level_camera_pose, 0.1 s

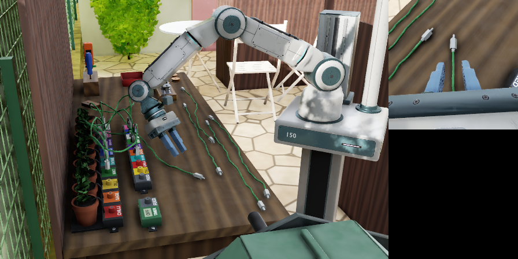R -52 624 1291, 54 74 -40, -60 -1 -80, 29. Base. Camera 699, 0 39 92, 100 0 0
R487656573554574460440499420029 B500500500

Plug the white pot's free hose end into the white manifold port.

R488658571556571457440499420029
